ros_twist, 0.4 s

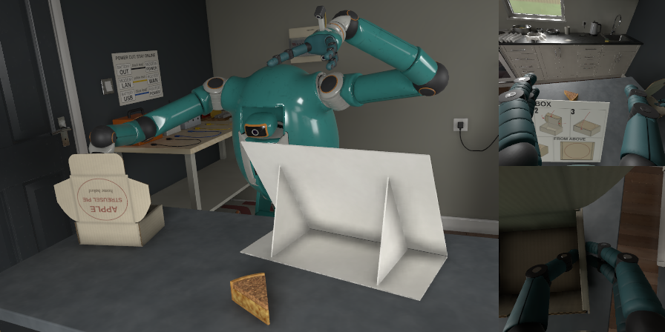R 702 -245 55, 49 13 -86, 26 -97 0, 6, tips 0 -11 144, 12 12 146, -12 12 146. L 528 338 434, 94 -13 -31, -13 -99 2, 126, tips 0 75 145, 12 -74 147, -12 -74 147. Base. Camera 1445 751 471, -82 -51 -26, -51 86 -9

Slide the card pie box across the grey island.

right_twist: {linear: {x: 0.000, y: 0.000, z: 0.000}, angular: {x: 0.00, y: 0.00, z: 0.00}}
right_gripper: {position: 0.011}
right_thumb: {thumb_x: 0.000, thumb_y: -0.011, thumb_z: 0.001}
right_index: {index_x: 0.000, index_y: 0.009, index_z: 0.001}
right_middle: {middle_x: 0.000, middle_y: 0.009, middle_z: 0.001}
left_twist: {linear: {x: 0.000, y: 0.000, z: 0.000}, angular: {x: 0.00, y: 0.00, z: 0.00}}
left_gripper: {position: 0.126}
left_thumb: {thumb_x: 0.000, thumb_y: 0.000, thumb_z: 0.000}
left_index: {index_x: 0.000, index_y: 0.000, index_z: 0.000}
left_middle: {middle_x: 0.000, middle_y: 0.000, middle_z: 0.000}
cmd_vel: {linear: {x: 0.000, y: 0.000}, angular: {z: 0.000}}
